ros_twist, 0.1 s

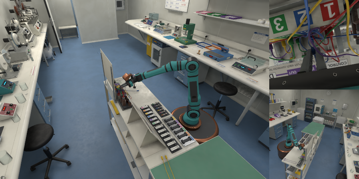R 809 -351 105, 96 7 -28, -7 100 0, 10. Camera 1104 882 981, -28 -76 -59, -94 35 -1

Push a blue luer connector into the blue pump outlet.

twist: {linear: {x: -0.043, y: -0.024, z: -0.014}, angular: {x: 0.00, y: 0.00, z: 0.00}}
gripper: {position: 0.000}
